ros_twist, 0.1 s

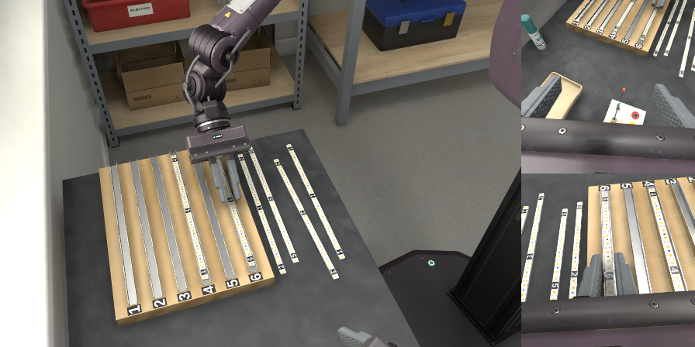R 527 -247 49, 14 79 -59, 98 -18 0, 15. L 591 132 172, 19 -78 -60, -98 -20 -5, 110. Camera 740 304 743, -30 -61 -74, -89 46 -1

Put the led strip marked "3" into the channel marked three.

right_twist: {linear: {x: 0.025, y: -0.007, z: 0.015}, angular: {x: 0.00, y: 0.00, z: 0.00}}
right_gripper: {position: 0.015}
left_twist: {linear: {x: 0.000, y: 0.000, z: 0.000}, angular: {x: 0.00, y: 0.00, z: 0.00}}
left_gripper: {position: 0.110}
